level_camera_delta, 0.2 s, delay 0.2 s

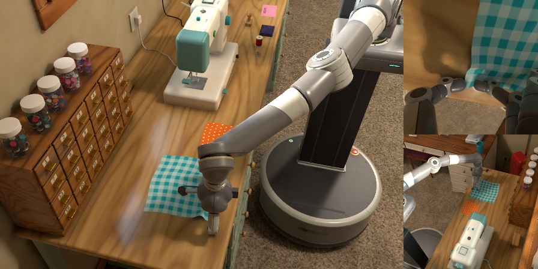R 25 1018 649, 0 100 0, 8 0 100, 14, tips 0 -21 158, 30 121 160, 0 16 160, -30 125 157. Camera 1022, -1 71 70, 100 1 0

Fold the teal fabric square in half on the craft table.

R500501505500500500487t500506500i500504496m500492500r500500500
